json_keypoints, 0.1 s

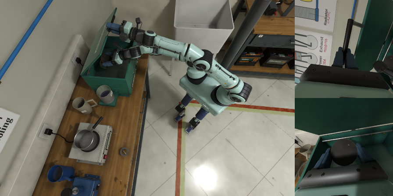R 441 -541 240, 64 -67 -36, -72 -69 1, 75. L 363 -499 471, 52 -85 13, 9 -9 -99, 13. Camera 619 170 993, -24 -37 -90, -77 64 -6
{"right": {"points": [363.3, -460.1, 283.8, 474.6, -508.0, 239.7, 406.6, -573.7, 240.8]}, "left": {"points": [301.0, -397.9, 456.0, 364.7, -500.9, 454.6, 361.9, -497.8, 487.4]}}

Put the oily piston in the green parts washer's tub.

{"right": {"points": [315.3, -496.0, 282.5, 421.6, -532.9, 223.2, 365.6, -596.3, 222.5]}, "left": {"points": [301.6, -399.4, 456.0, 365.4, -501.4, 462.3, 363.4, -499.3, 482.5]}}
